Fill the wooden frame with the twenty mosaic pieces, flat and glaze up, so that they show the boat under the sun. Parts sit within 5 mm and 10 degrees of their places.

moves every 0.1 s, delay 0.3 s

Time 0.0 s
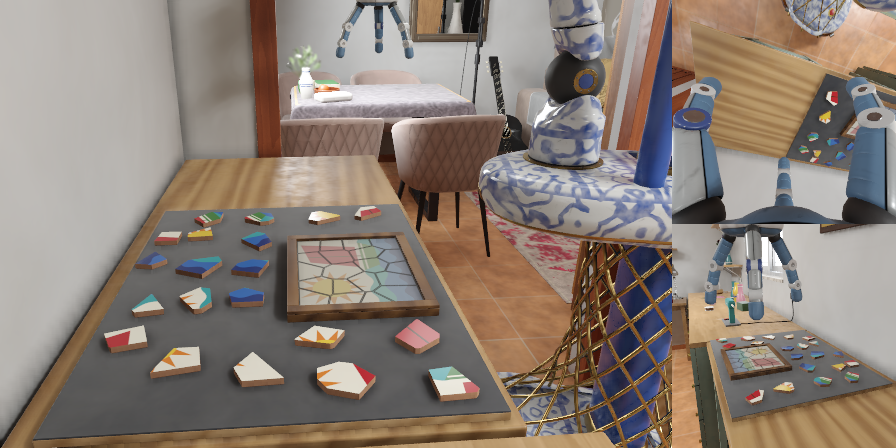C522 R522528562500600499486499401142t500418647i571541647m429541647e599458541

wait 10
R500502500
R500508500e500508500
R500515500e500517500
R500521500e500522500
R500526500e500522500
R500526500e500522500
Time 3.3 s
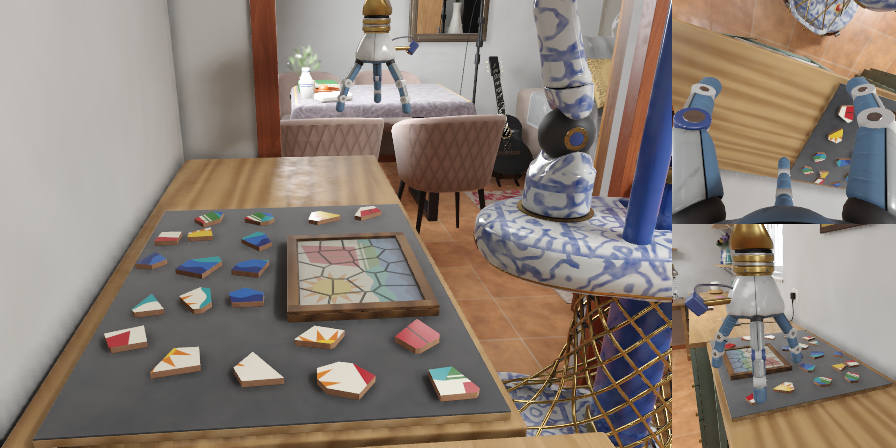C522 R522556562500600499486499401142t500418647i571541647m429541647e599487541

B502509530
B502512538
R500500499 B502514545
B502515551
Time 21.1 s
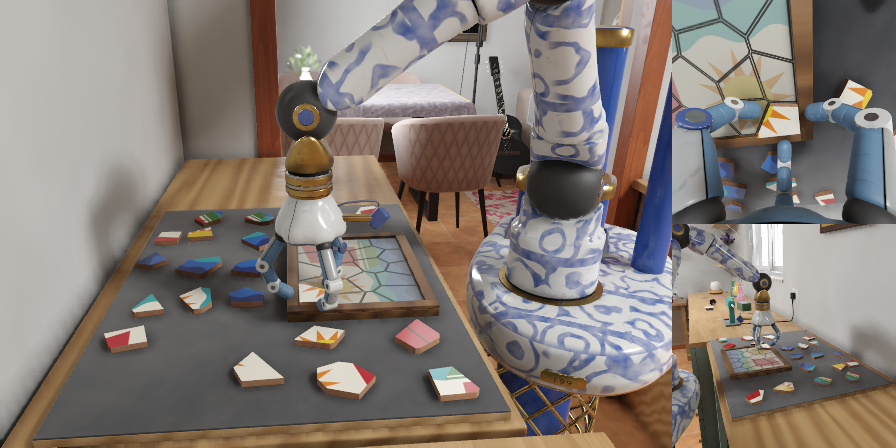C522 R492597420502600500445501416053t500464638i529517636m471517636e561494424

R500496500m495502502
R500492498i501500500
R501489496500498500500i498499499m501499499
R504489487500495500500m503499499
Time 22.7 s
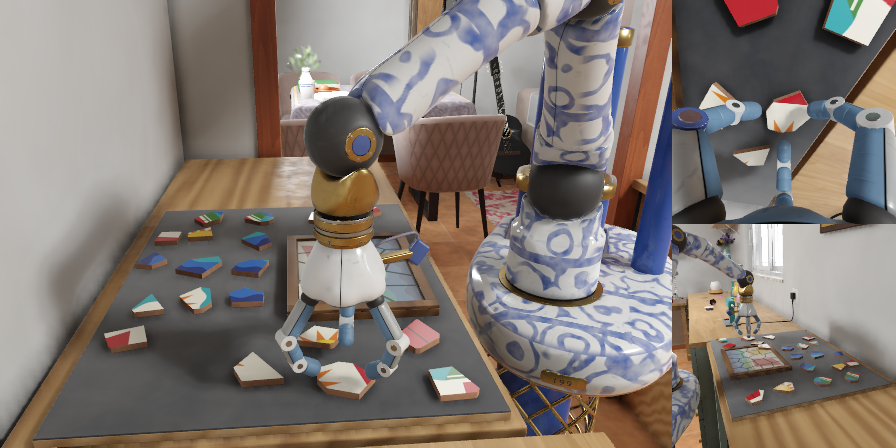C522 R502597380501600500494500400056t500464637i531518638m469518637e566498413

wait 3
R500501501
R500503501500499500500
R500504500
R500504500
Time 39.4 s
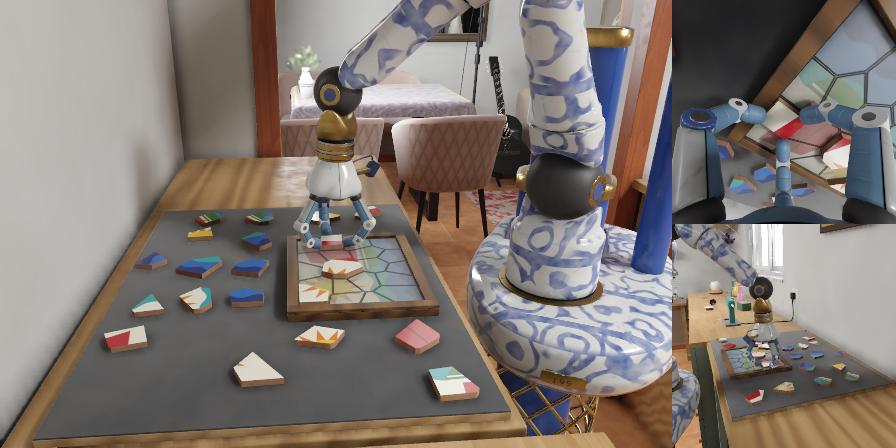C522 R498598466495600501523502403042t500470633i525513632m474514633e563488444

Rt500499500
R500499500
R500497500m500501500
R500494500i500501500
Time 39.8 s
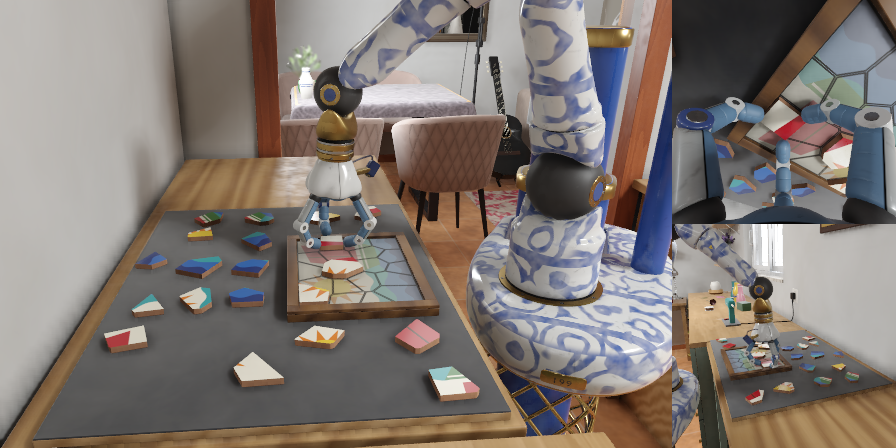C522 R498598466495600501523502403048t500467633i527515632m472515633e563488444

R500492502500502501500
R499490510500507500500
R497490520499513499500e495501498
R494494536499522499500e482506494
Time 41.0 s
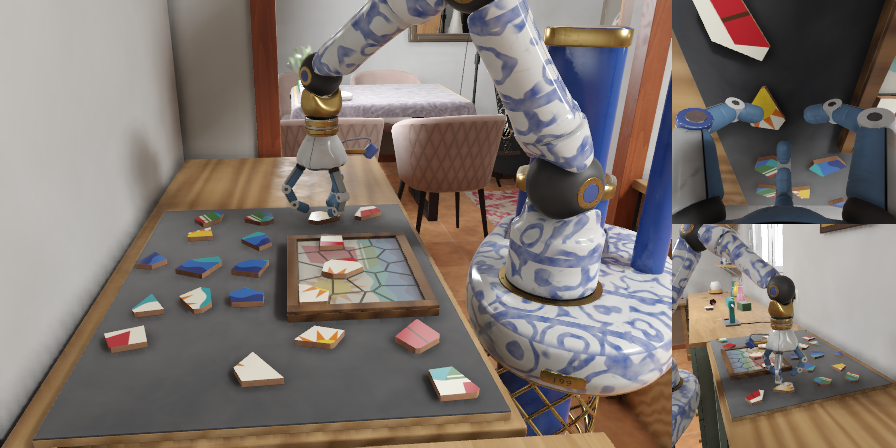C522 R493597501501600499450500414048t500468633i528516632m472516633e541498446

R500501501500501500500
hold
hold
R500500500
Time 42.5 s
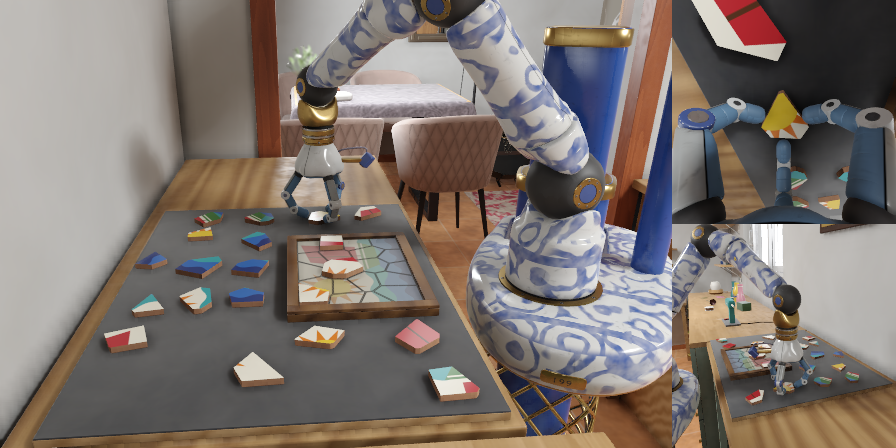C522 R493601503501600499445500417046t500469633i527515632m473515633e537501447

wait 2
Rt500504500i495498500m504498500
hold
Rm504498500
Rt500506500i496497500m504498500
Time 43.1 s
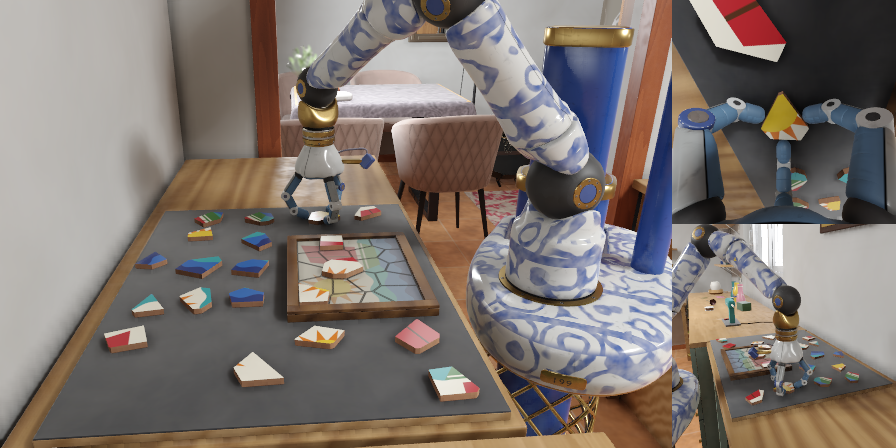C522 R493602503501600500445500417046t500469633i527515633m473515633e537501447

Rt500502500i500500499m501500500
Rt500502498i497498498m503499498
Rt500503498i495497497m505497497
Rt500503498
R500497500
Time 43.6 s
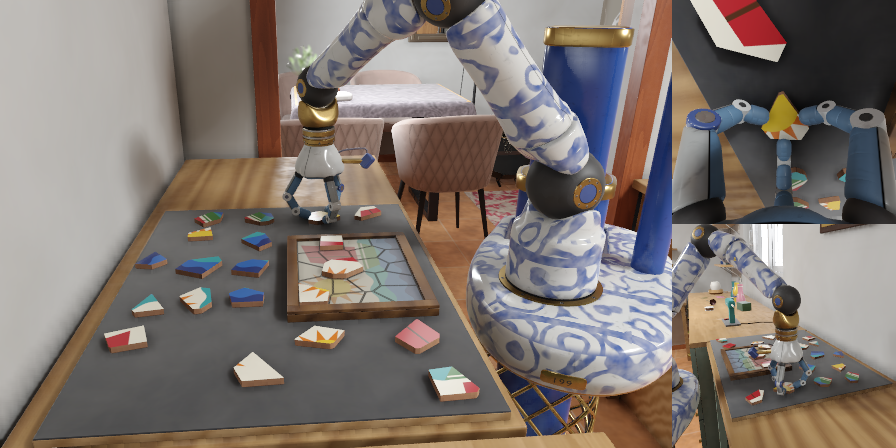C522 R493602503501600500445500417036t500473632i523513632m477513632e537501447

R500492500e502498497
R500486498500501500500i495497498e506496495
R500482494500502500500t500504499i494497498m505497498e510494494
R500483482500507500500t500505498i494497497m506497497e514493488
R500488464500515500500i493496497m507497497e517492479
R500494446500522500500t500505497i493496496e521493470
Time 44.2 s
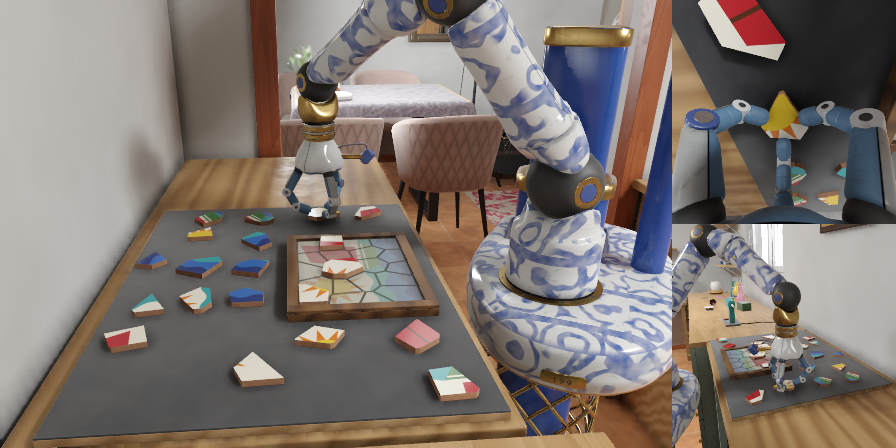C522 R493598503501600500444500417036t500473632i522513632m478512632e538500446

R500498434500527500500e524495464
R501499426500530500500m508497496e525499460
R501500424500531499500e524502459
R501501424499531499500e522507459
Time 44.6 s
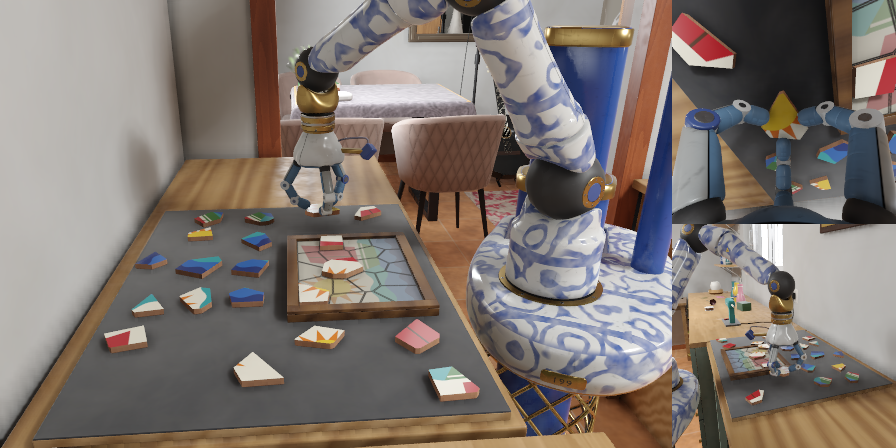C522 R492593485500600500425500434036t500474633i522513632m477512632e549496434

R501502425499531500500e521511458
R501503433499527500500e518514462
R501504446499522500500
R500504462499515500500
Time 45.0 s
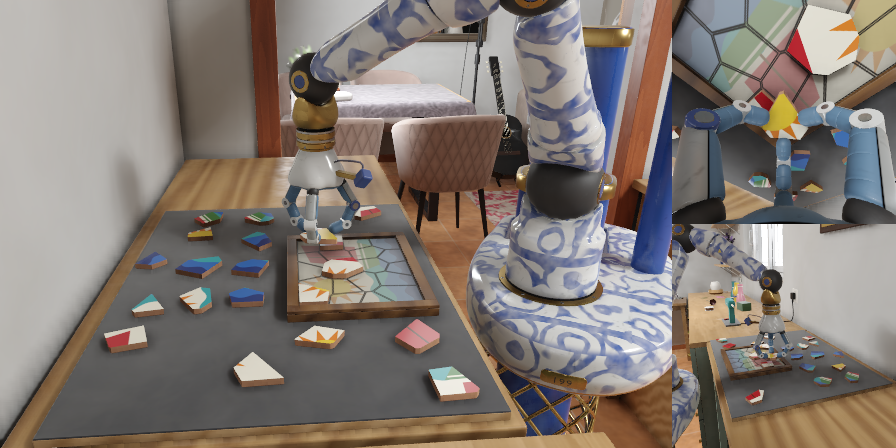C522 R493593454501600500404501473036t500474633i522513632m477513632e559499416

R499503479499509500500
R499502491
hold
hold
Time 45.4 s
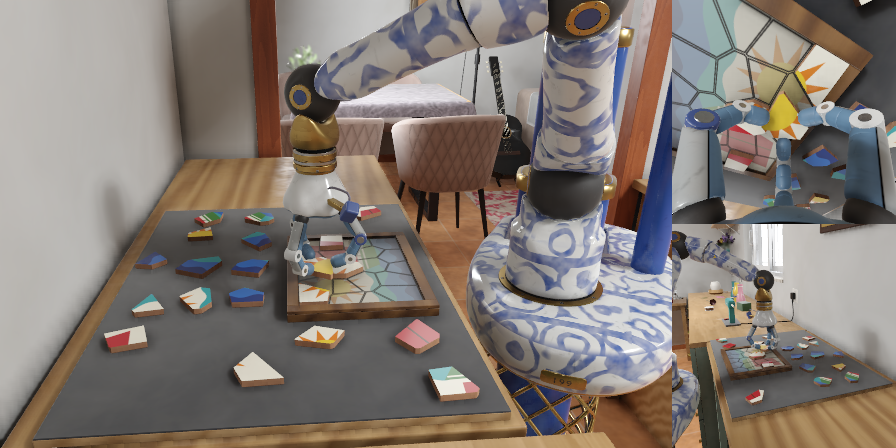C522 R493595434502600500400502500036t500474633i522513632m477513632e563502407

R500500500
hold
hold
hold
R501500500
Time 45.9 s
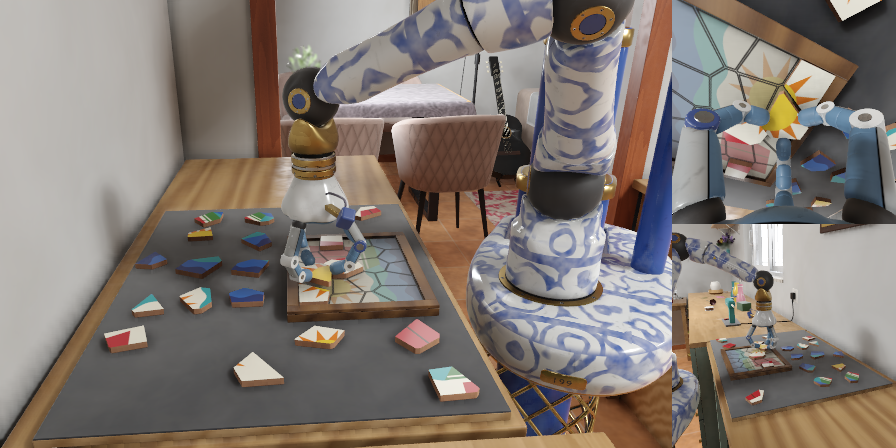C522 R493595432502600499400502503036t500474633i522513632m477513632e563503406

R501501499500498499500
R501502499
R500504499
R500505499
R500504500
R500502501
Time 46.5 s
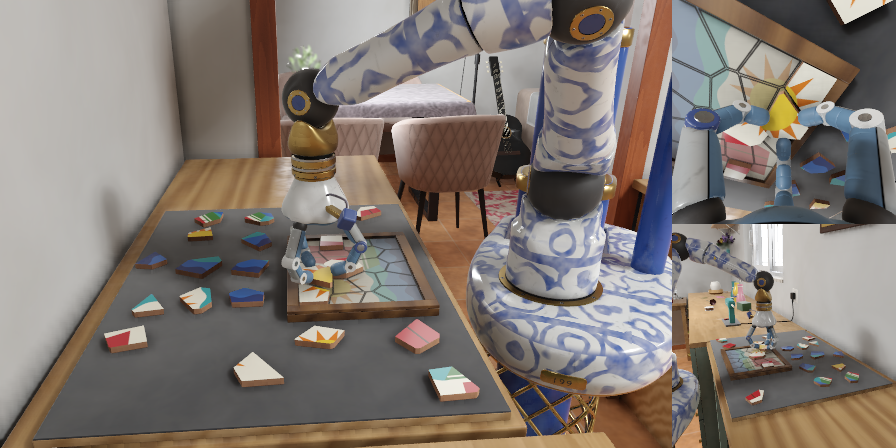C522 R493596431503600499400503502036t500474633i522513632m477513632e563503406

hold
R500500500
hold
hold
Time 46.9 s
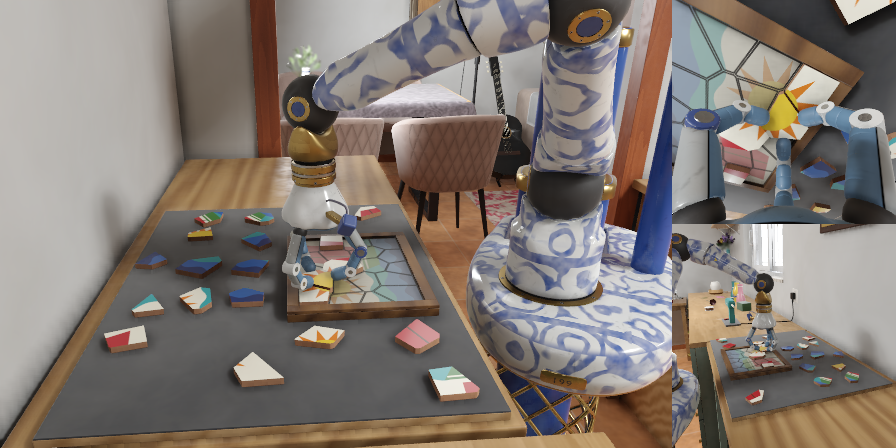C522 R493598431503600499400503502036t500474633i522513632m477513632e562504406

R499500501
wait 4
Rt500503499i496498498m504499498
Rt500501500i499500500m501500500
Rt500499500i501500500m499500500
Rt500498500i502501500m498501500
Rt500497500i503502500m497502500
Rt500497500i503502500
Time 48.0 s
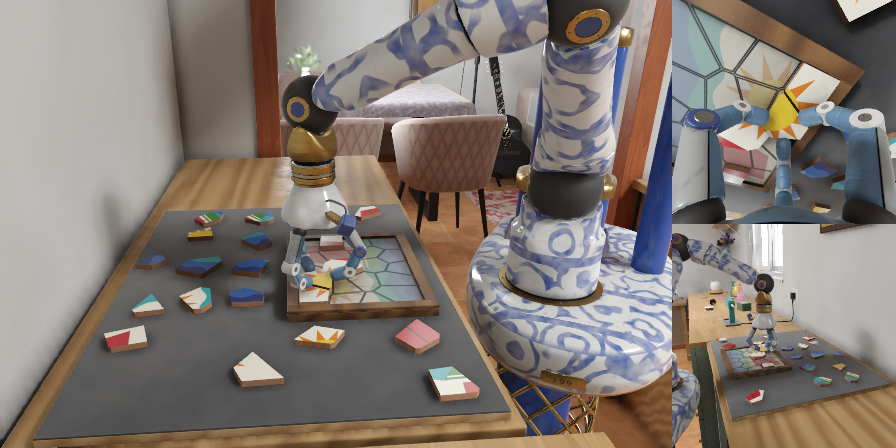C522 R493598432502600499400502502036t500474633i522513633m477513633e562504406

Ri503502500
hold
Rt500499500
hold
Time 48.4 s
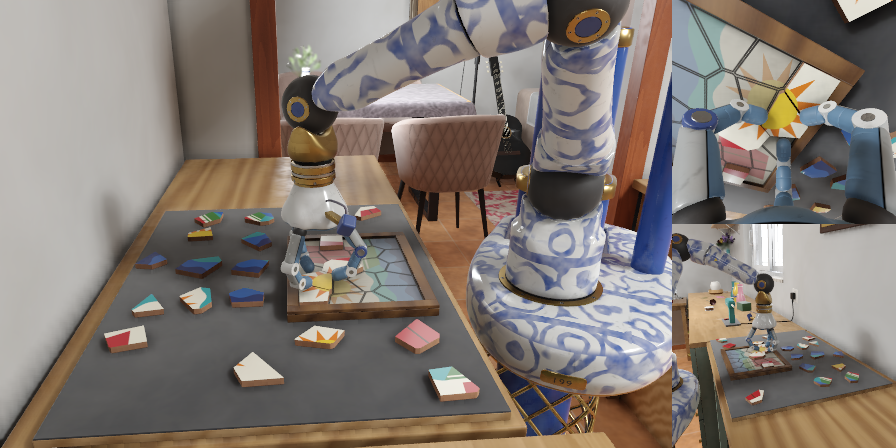C522 R493598432502600499400502502041t500471633i524514632m475514633e562504406

R500499500
R500498500
R500496500
R500494500500501500500
R498492495500505500500
R495491486500512500500
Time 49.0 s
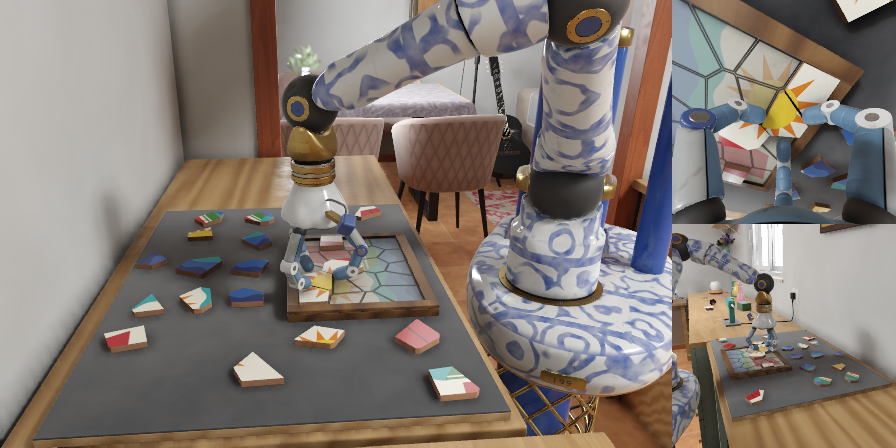C522 R493597432503600499400503502044t500470633i526515632m474515633e562503406

R490493473500523500500e501516479
R485497459500536500500
R481500448501546500500
R479501444501550501500
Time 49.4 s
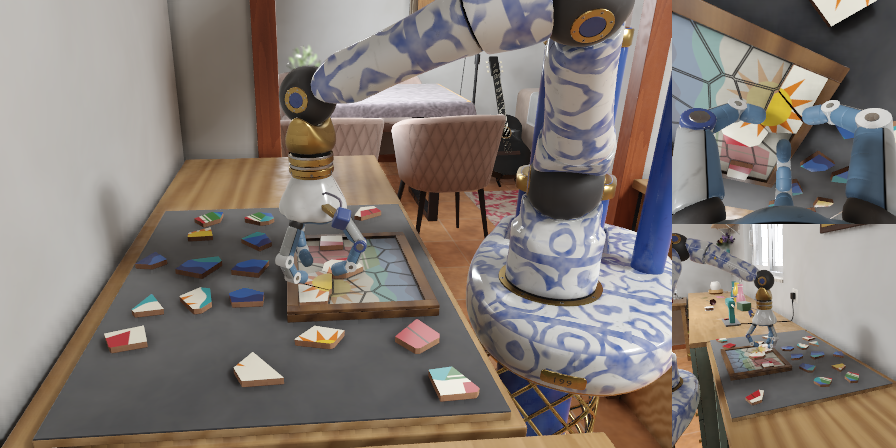C522 R492594428502600499401503514044t500470633i526515632m474515633e563506402

R479502442500551502500e494536473
R480505443499550502500e492536477
R482508448499545501500e490533483
R485510458499537501500e490527488
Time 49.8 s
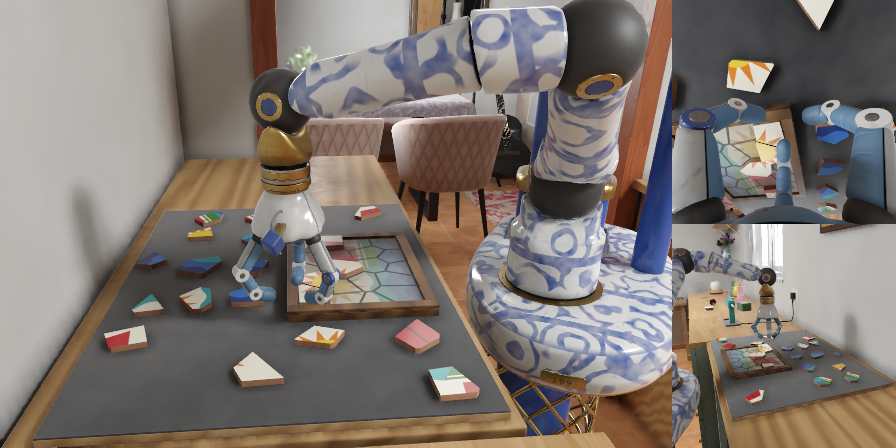C522 R483593406502600500431501573044t500470633i526515632m474515633e561521389

R489510471499526501500
R493509484499515501500
R497506494499506501500
R499502498499502501500
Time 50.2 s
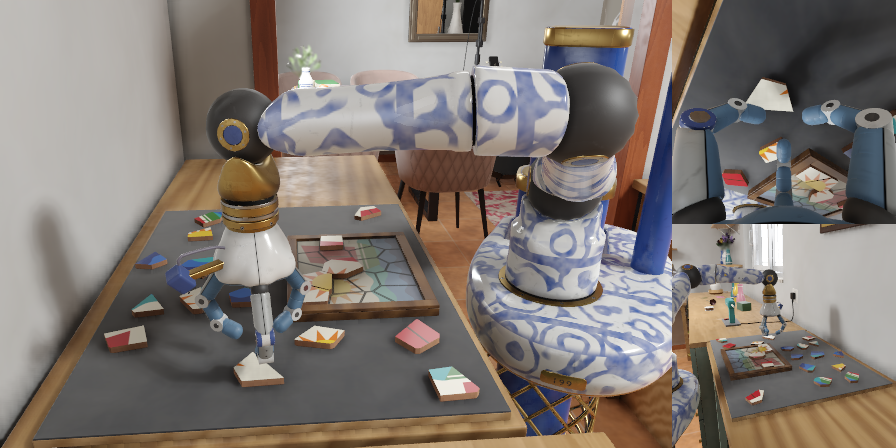C522 R477596388501600500480500598044t500470633i526515632m474515633e558531384

hold
R500499500
hold
hold
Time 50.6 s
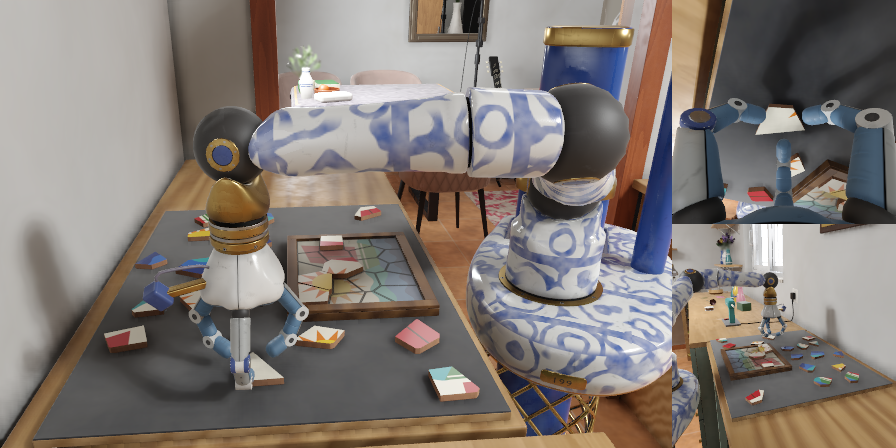C522 R475599383501600500495500600044t500470633i526515632m474515633e556534383

hold
R500501500
R501502499
R501504499
R501505500
R500505500
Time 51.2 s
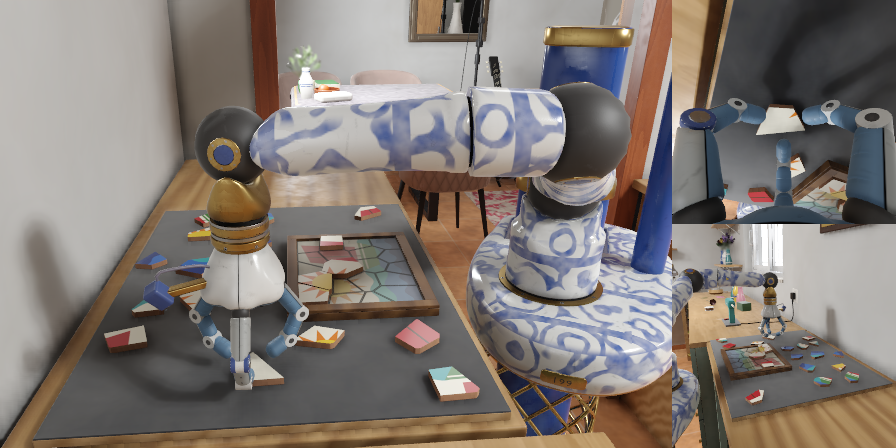C522 R475599383500600499494501600044t500470633i526515632m474515633e557534383

R500503500
R500502500
hold
hold
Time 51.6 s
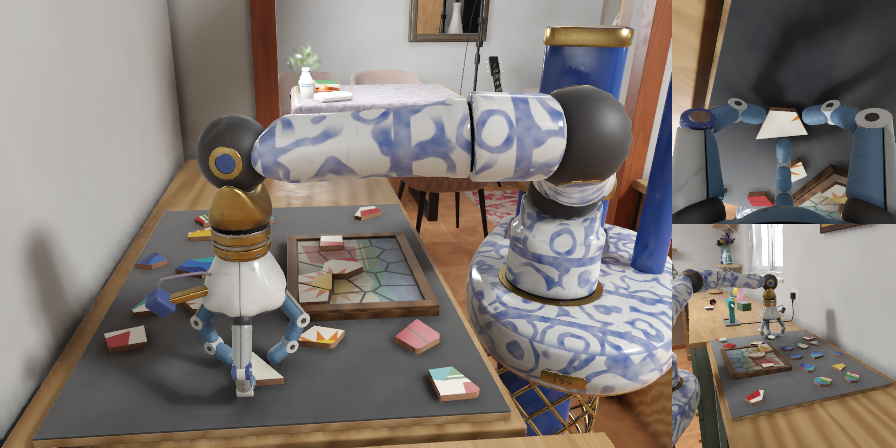C522 R475601383500600499494501600044t500470633i526515632m474515633e557535382

hold
Rt500506500i496497500m504498500
hold
Rt500506500m504498500
Rt500499500i496498500m504498500
Ri496498501m500500499
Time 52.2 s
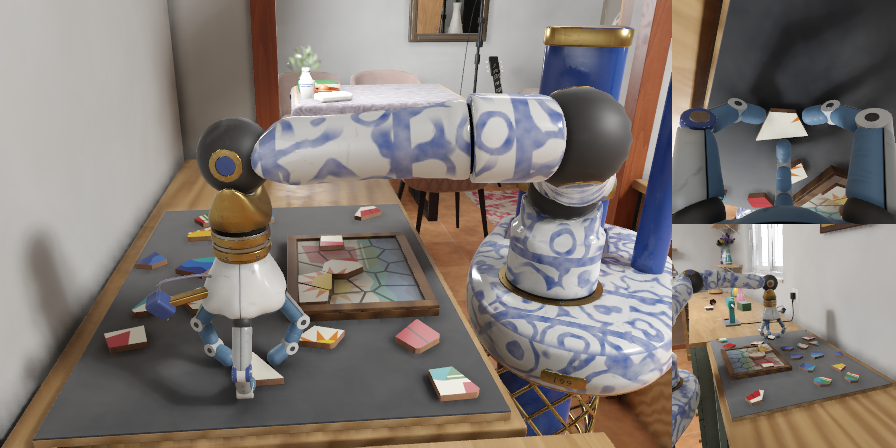C522 R475601383500600499494501600043t500471633i525515632m475514633e557535382

hold
Rt500501499i499499499m502499499
Rt500504498i497498497m505497498
Ri497498497m506497498
Rt500504499i496498498m506496498
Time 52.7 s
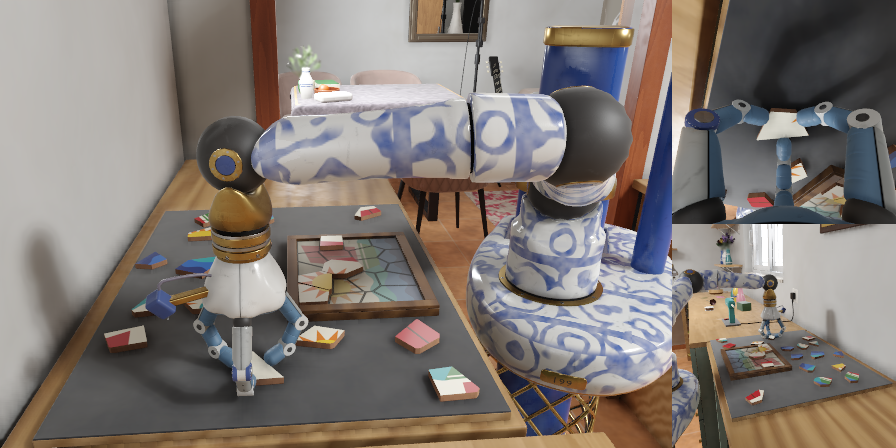C522 R475601383500600500495501600035t500473633i520512633m477513632e557535382

R500497500
R500493500
R500487502500498500500t500504498
R501482504500496500500
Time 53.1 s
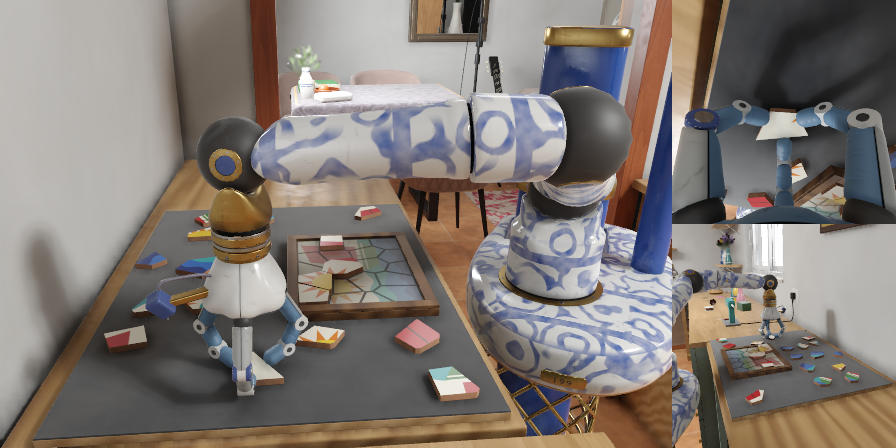C522 R475601383500600499494501600033t500474633i520512632m478513633e557535382

R502483510500488500500
R505489520500475500500i495497497m507496496e504486506
R508494531500463499500i495496497e505483508
R510497538500454499500t500505497i494496496m508496495e505477512
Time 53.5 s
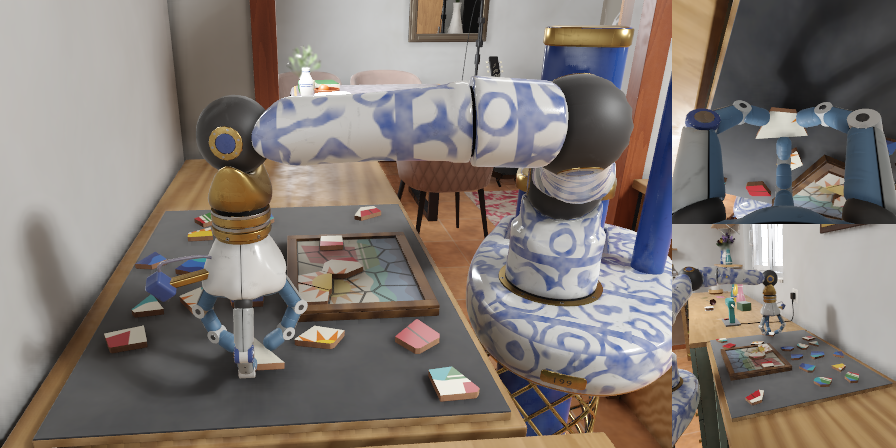C522 R476595384500600499490501599033t500474633i520512632m478512633e557532383

R510499542500449499500m509495495e504473517
R511500544501447500500e503472520
R511499544501447500500e502472523
R511499544501446499500e501471526
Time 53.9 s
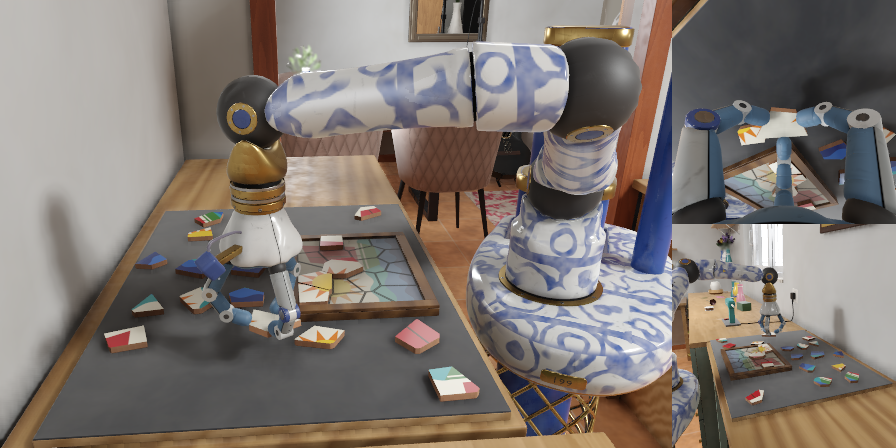C522 R479593397501600499437502578033t500474633i520512632m479513633e559524387

R511499544500446499500e499471530
R510499543500447500500e499472533
R511500543500447500500e499473535
R511501543501448500500e499476536
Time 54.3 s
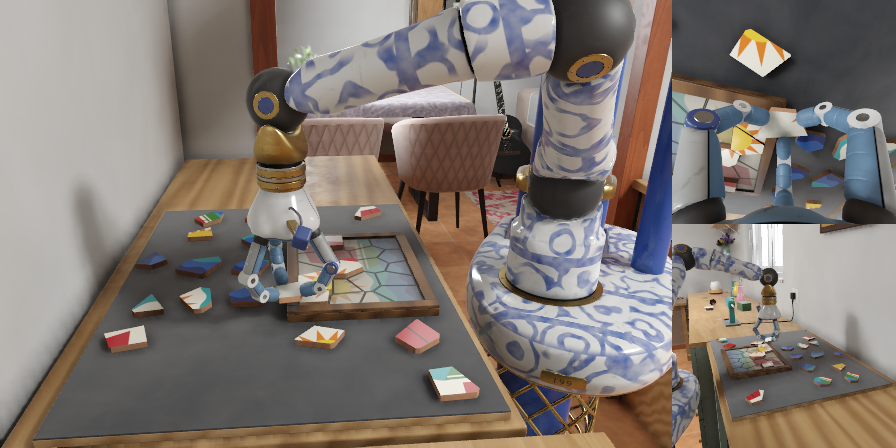C522 R485593418501600498400501500033t500474632i520512632m479512633e560509401

R509502538501454500500e498481533
R507503531500463500500e498486527
R505503521500473500500
R503502512501485500500
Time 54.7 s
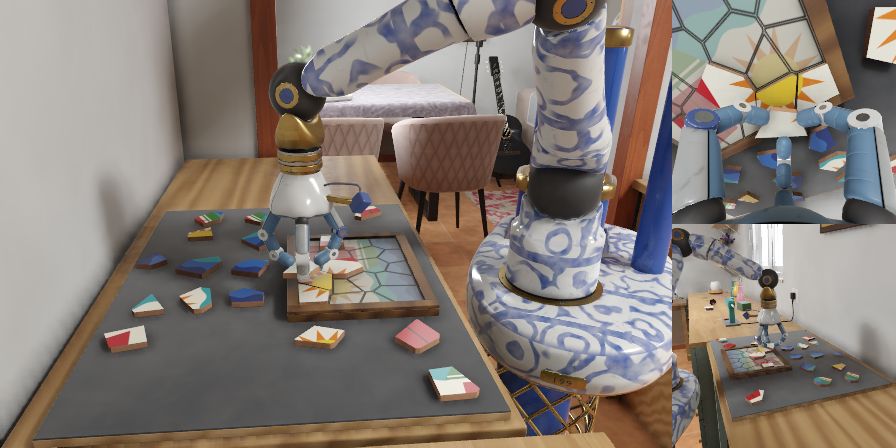C522 R489594436501600498426500433033t500474632i520512632m479512633e560498416

R501501505501494500500
hold
hold
hold
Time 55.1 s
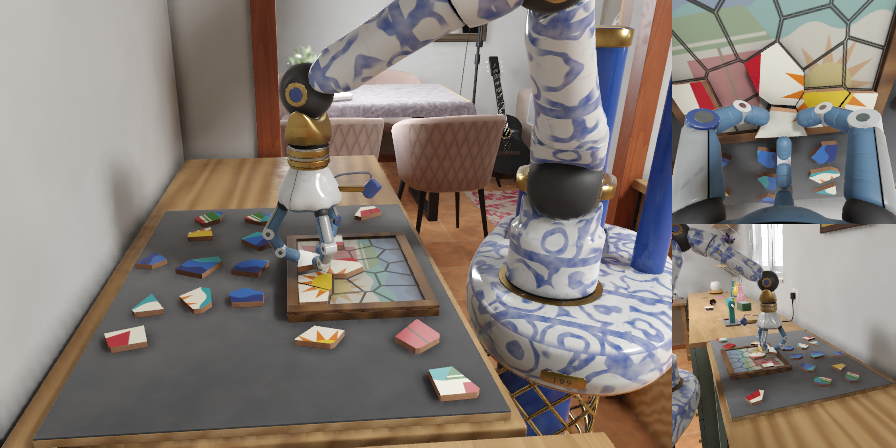C522 R491595442501600498447499415033t500474632i520512632m479512633e559496421

R500500500
Rt500506497i494495497m509496495
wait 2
R500500500500499500500
R500501499500497500500
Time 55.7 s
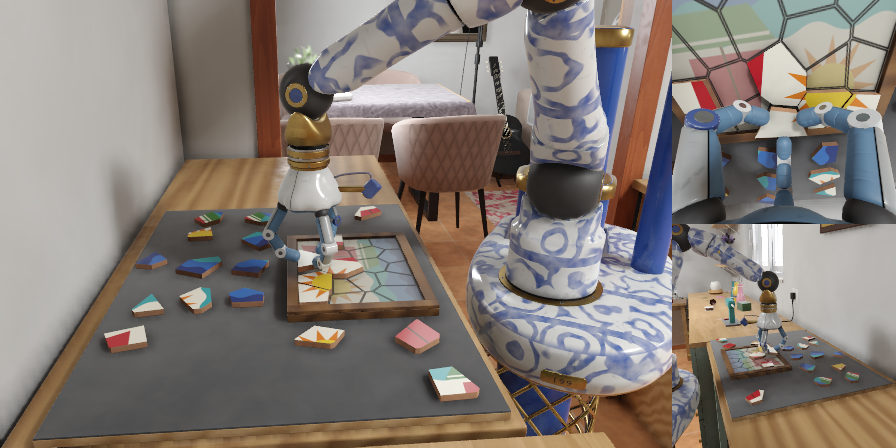C522 R491595442501600499447499416033t500474633i521512632m479512633e559496421

R500502499500496500500
R500503499501497500500
R500504500
R500505500
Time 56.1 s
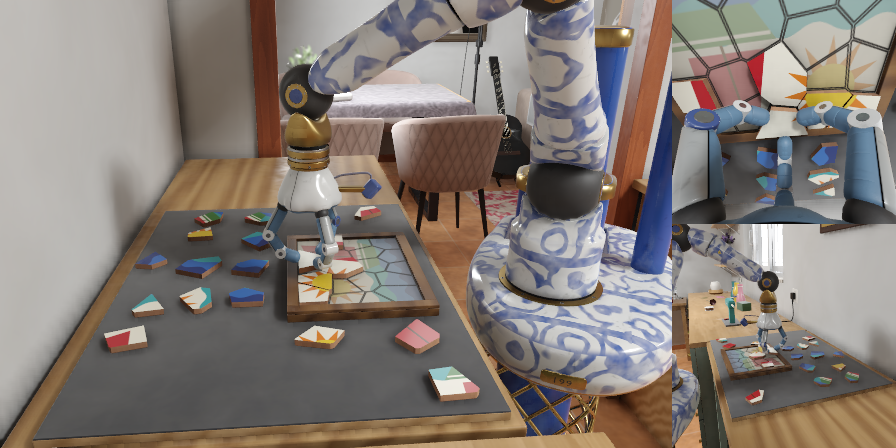C522 R491596442501600499449499414033t500474632i521512633m480513633e559496421

R500504500
hold
hold
Rt500504498i495497497m506496496
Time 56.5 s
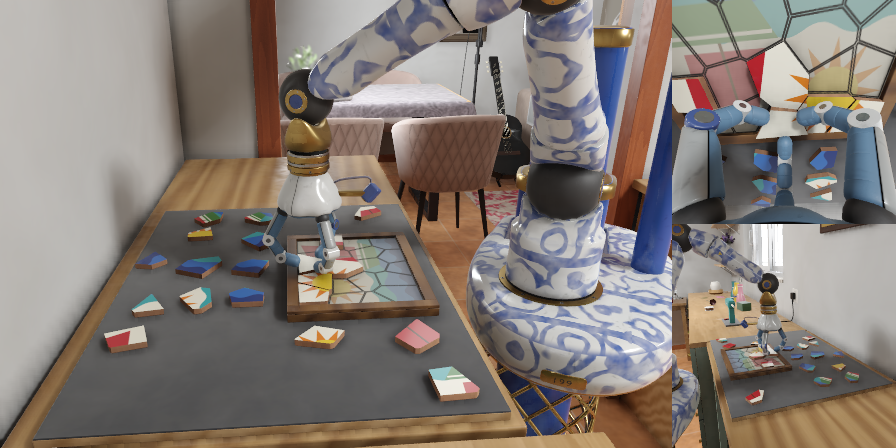C522 R491597442501600500450500413033t500474633i521512633m480513633e558496421

Rt500501499i498499499m502499499
Rt500499500i501500500m499500500
Rt500498500i501501500m499501500
Rt500498500i502501500m498501500
Rt500497500i503502500m497502500
Rt500495500i506503500m495503500
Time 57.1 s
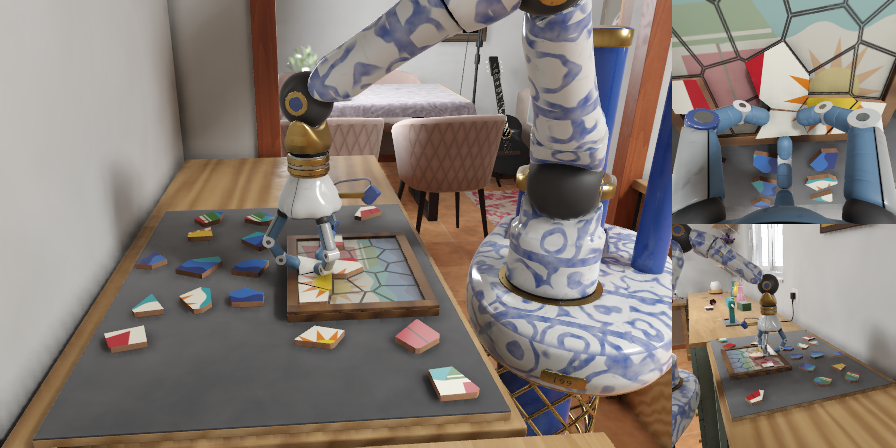C522 R491598442501600499450500413034t500474632i521511633m479513633e558496421

Rt500497500i505503500m495502500
hold
hold
Ri501501500
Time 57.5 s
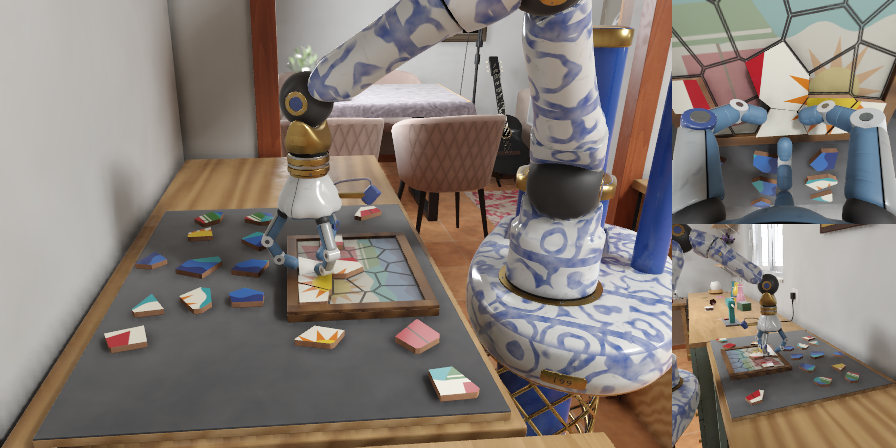C522 R491598442501600499450500413042t500469632i525514632m476515633e558496421

R500499500
R500498500
R500495500
R501493502
R504493511500501500500
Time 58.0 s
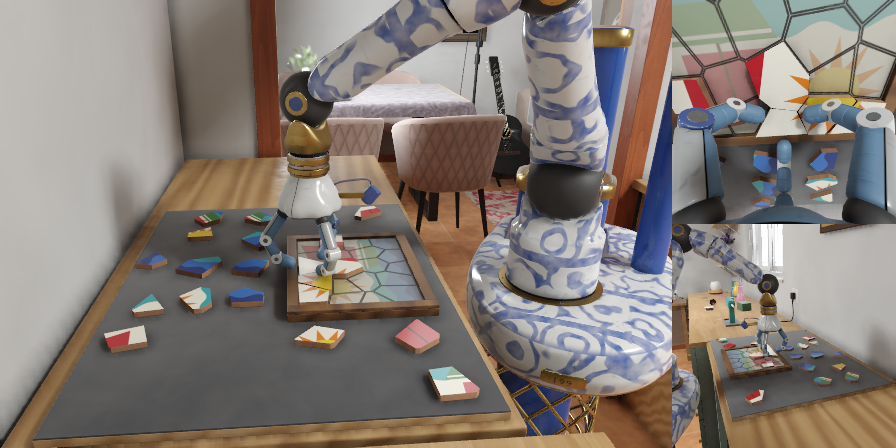C522 R491597442501600499450500413046t500469632i527515632m473516633e559496421

R508493523500502500500
R515495540500504500500i499500500e505492517
R520497553500506500500e504491521
R523499562500507500500e501492524
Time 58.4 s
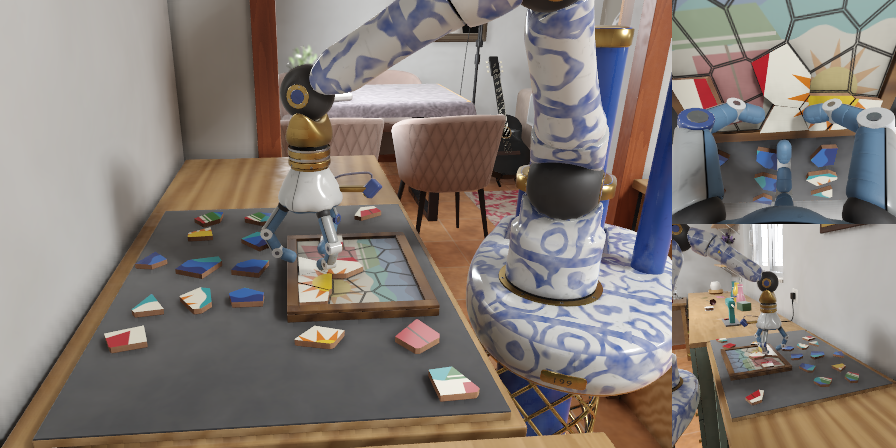C522 R492595445501600499450500414047t500469632i528516632m473516633e560494424

R525500566500507499500e498494524
R526500567501507499500e494496523
R525500567501508499500e490498521
R524502566501508500500e484502520
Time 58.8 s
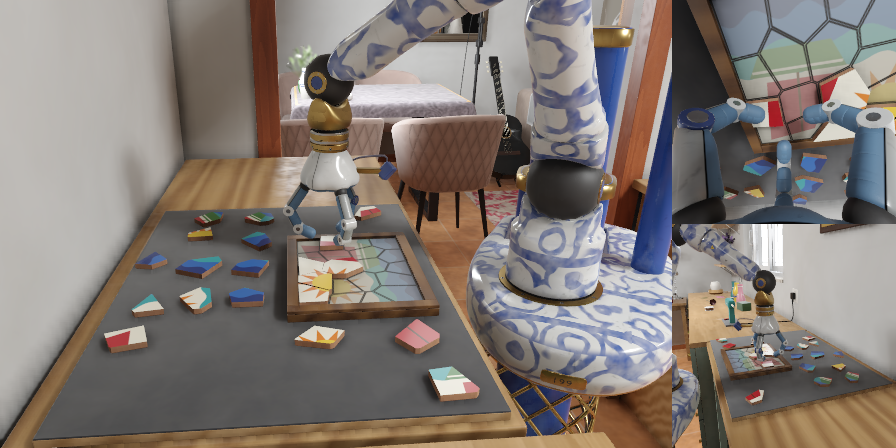C522 R499594464500600499443499418046t500469632i527516632m473516633e561491431

R524505563501507500500e479505520
R520508552502505499500
R516510541502505499500
R510509526
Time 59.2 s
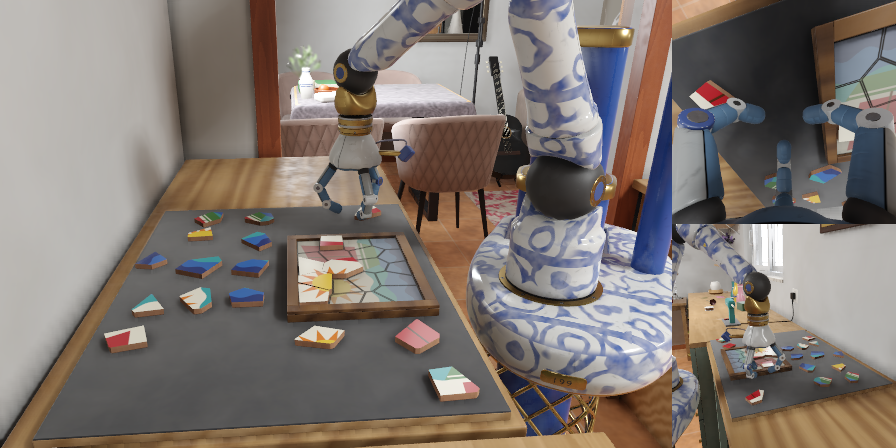C522 R511595496500600498434498425046t500469632i527516632m473516633e555491444

R505507514
hold
hold
R500500500
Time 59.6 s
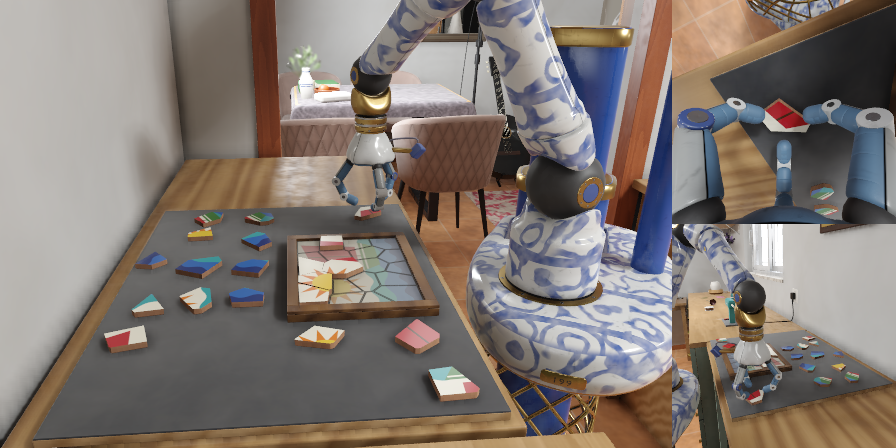C522 R517598510501600499430500429046t500469632i527516632m473516633e548493450

hold
hold
hold
R499501500
R498503499
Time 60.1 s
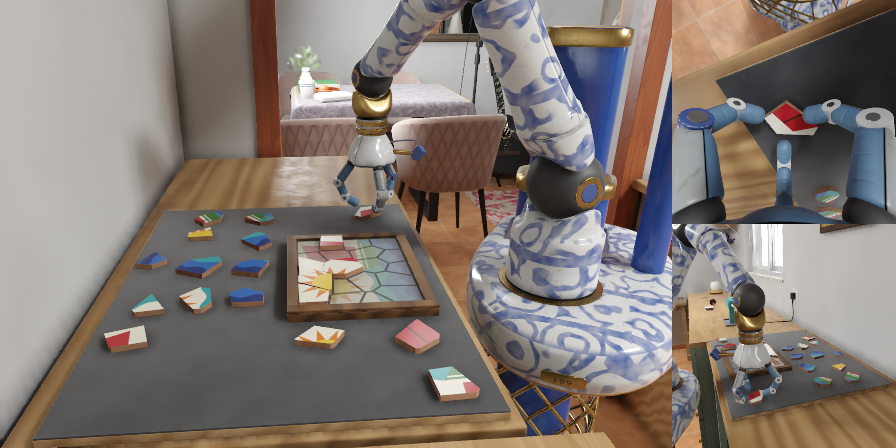C522 R517599511501600500430500429046t500469632i527516632m473516633e548494449

R498504499
R499505499
R499505499
hold
R500502500
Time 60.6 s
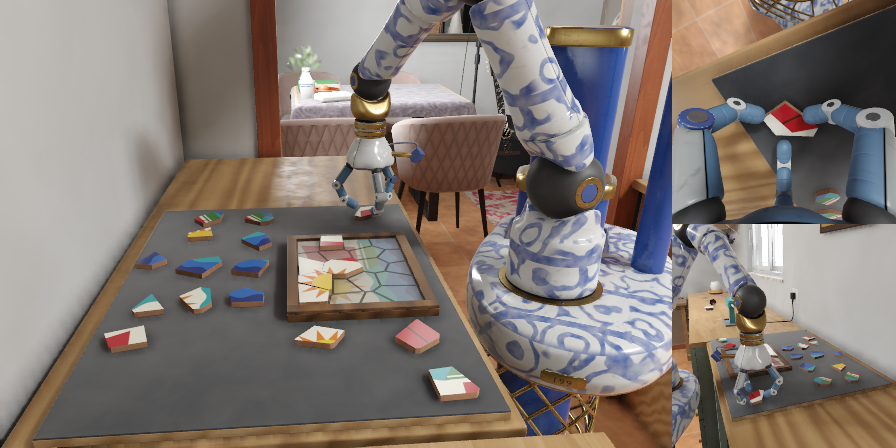C522 R517600511501600500430500429046t500469632i527516632m473516633e547494449

hold
hold
hold
Rt500504500i496498500m504497500
